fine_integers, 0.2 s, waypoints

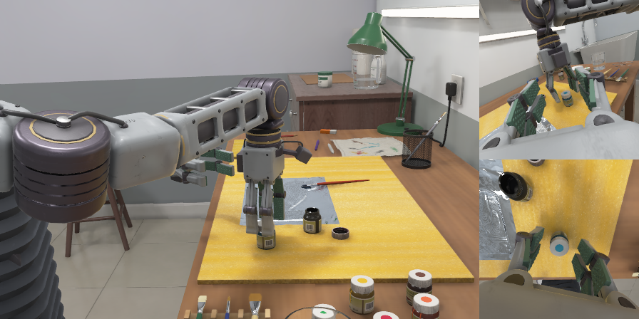R 657 -163 67, 0 0 -100, -56 -83 0, 64. L 582 -52 144, 54 -84 0, -84 -54 -1, 66. Camera 422 -982 439, 22 93 -28, 97 -24 -4
65684,-16315,6744,30032,-9206,-8,6360,58217,-5194,14424,16141,-8932,16140,6639

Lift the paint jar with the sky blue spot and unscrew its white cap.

65728,-16317,6780,30030,-9211,-4,2358,58224,-5192,14414,16141,-8934,16140,6638
